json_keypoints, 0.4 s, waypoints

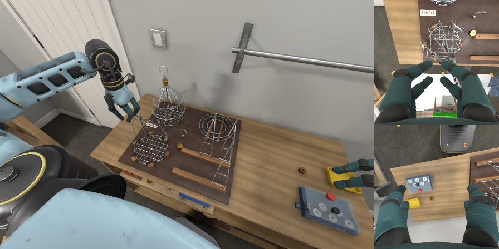R 386 -273 349, 0 0 -100, 0 100 0, 112, tips 19 -66 131, 19 66 131, -19 66 131, -19 -66 131. L 323 419 281, -1 3 -100, 17 -99 -3, 14, tips 19 15 131, 19 -15 131, -19 -15 131, -19 15 131. Base. Head 30 50. Camera 119 39 663, 56 32 -77, 50 -87 0
{"right": {"points": [386.6, -273.1, 468.6, 386.4, -339.0, 348.6, 386.4, -207.3, 348.6], "thumb": [18.6, -65.9, 131.1], "index": [18.6, 65.7, 131.2], "middle": [-18.6, 65.7, 131.2], "ring": [-18.6, -65.7, 131.2]}, "left": {"points": [323.9, 415.9, 401.1, 325.5, 402.6, 280.7, 319.7, 436.1, 281.7], "thumb": [18.6, 14.8, 131.1], "index": [18.6, -15.4, 130.8], "middle": [-18.6, -14.9, 131.2], "ring": [-18.6, 14.6, 130.9]}, "base": [0.0, 0.0, 0.000], "head": [0.523, 0.873]}

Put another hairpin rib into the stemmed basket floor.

{"right": {"points": [386.5, -274.1, 468.4, 386.4, -339.9, 348.4, 386.4, -208.2, 348.4]}, "left": {"points": [323.9, 415.8, 418.8, 325.4, 403.0, 298.3, 319.6, 437.0, 299.5], "thumb": [18.6, 15.9, 131.3], "index": [18.6, -15.2, 130.8], "middle": [-18.6, -14.4, 131.2]}, "base": [-0.2, -0.1, 0.000], "head": [0.518, 0.873]}
